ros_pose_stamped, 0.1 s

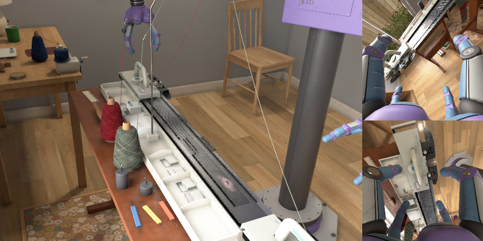R 457 -662 212, -6 8 -100, -5 100 8, 134, tips 0 -82 179, 72 0 179, 0 72 179, -72 0 179. L 653 324 124, 67 -52 -52, -61 -79 1, 195, tips 0 110 179, 110 0 179, 0 -110 179, -110 0 179. Camera 1702 489 728, -71 -53 -47, -61 79 3
right_pose: {position: {x: 0.4569, y: -0.6621, z: 0.2123}, orientation: {x: 0.028, y: -0.998, z: -0.039, w: 0.030}}
right_gripper: {position: 0.1343}
right_thumb: {thumb_x: 0.0000, thumb_y: -0.0818, thumb_z: 0.1787}
right_index: {index_x: 0.0721, index_y: 0.0000, index_z: 0.1787}
right_middle: {middle_x: 0.0000, middle_y: 0.0721, middle_z: 0.1787}
right_ring: {ring_x: -0.0721, ring_y: 0.0000, ring_z: 0.1787}
left_pose: {position: {x: 0.6528, y: 0.3239, z: 0.1241}, orientation: {x: 0.827, y: -0.280, z: 0.460, w: 0.162}}
left_gripper: {position: 0.1954}
left_thumb: {thumb_x: 0.0000, thumb_y: 0.1098, thumb_z: 0.1788}
left_index: {index_x: 0.1099, index_y: 0.0000, index_z: 0.1788}
left_middle: {middle_x: 0.0001, middle_y: -0.1099, middle_z: 0.1788}
left_ring: {ring_x: -0.1099, ring_y: 0.0000, ring_z: 0.1788}

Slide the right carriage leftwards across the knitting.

right_pose: {position: {x: 0.4488, y: -0.6867, z: 0.1933}, orientation: {x: 0.077, y: -0.995, z: -0.067, w: 0.013}}
right_gripper: {position: 0.1153}
right_thumb: {thumb_x: 0.0000, thumb_y: -0.0718, thumb_z: 0.1787}
right_index: {index_x: 0.0600, index_y: 0.0000, index_z: 0.1787}
right_middle: {middle_x: 0.0000, middle_y: 0.0601, middle_z: 0.1787}
right_ring: {ring_x: -0.0601, ring_y: 0.0000, ring_z: 0.1787}
left_pose: {position: {x: 0.6526, y: 0.3234, z: 0.1245}, orientation: {x: 0.827, y: -0.280, z: 0.460, w: 0.161}}
